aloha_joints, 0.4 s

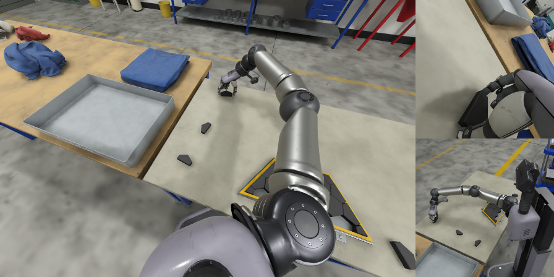R joints 95 48 81 44 -48 -76 -74, 597 -308 16, 0 0 -100, 42 91 0, 39, tips 13 3 105, 13 73 106, 5 36 62, -8 34 56. Torso joints 676. Base. Head -21 58. Camera 116 -27 474, 50 -19 -85, -36 -93 0
[1.651, 0.838, 1.406, 0.766, -0.839, -1.331, -1.300, 0.49, 0.013, 0.003, 0.105, 0.013, 0.073, 0.106, 0.005, 0.036, 0.062, -0.008, 0.034, 0.056, 0.676, 0.000, 0.000, 0.000, -0.363, 1.011]

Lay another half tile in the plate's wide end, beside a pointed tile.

[1.650, 0.839, 1.405, 0.767, -0.838, -1.329, -1.300, 0.24, 0.013, 0.016, 0.105, 0.014, 0.057, 0.105, 0.005, 0.036, 0.059, -0.008, 0.034, 0.054, 0.676, 0.000, 0.000, 0.000, -0.362, 1.009]
